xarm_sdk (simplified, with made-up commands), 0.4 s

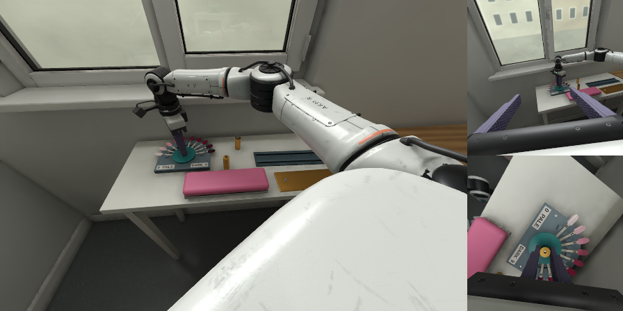R 608 -184 51, 0 0 -100, 99 -15 0, 25. L 327 237 367, 70 -64 -33, -67 -74 2, 128. Base. Head -40 45. Camera 133 -52 467, 55 -45 -71, -64 -77 0
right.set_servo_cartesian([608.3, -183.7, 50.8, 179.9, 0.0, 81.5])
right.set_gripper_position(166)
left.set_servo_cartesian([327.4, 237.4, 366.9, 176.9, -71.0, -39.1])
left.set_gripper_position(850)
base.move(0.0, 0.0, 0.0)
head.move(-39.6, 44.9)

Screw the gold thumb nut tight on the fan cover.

right.set_servo_cartesian([608.2, -184.0, 50.8, 179.9, 0.0, 72.5])
right.set_gripper_position(1)
left.set_servo_cartesian([327.3, 237.1, 367.2, 176.9, -71.0, -39.1])
base.move(-0.1, 0.0, 0.0)
head.move(-39.5, 44.8)
